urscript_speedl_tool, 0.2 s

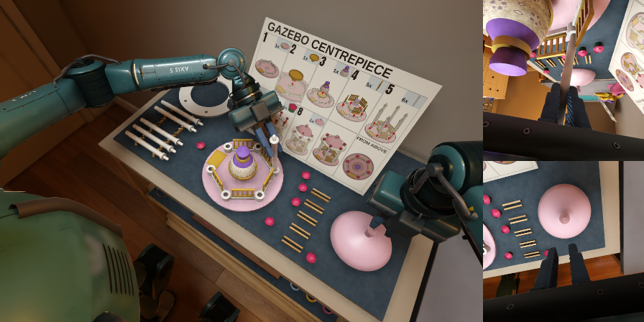R 257 467 153, 0 100 1, 82 0 -57, 17. L 76 510 348, 46 64 -62, 86 -14 49, 13. Base. Camera 647, 0 85 53, 100 0 0

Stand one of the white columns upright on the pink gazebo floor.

speedl(in_tool([0.000, 0.000, 0.000, 0.00, 0.00, 0.00]), a=5) # right
rq_move(215) # right
speedl(in_tool([0.010, 0.016, 0.006, 0.07, -0.02, -0.09]), a=5) # left
rq_move(237) # left
set_base([0.000, 0.000, 0.00])
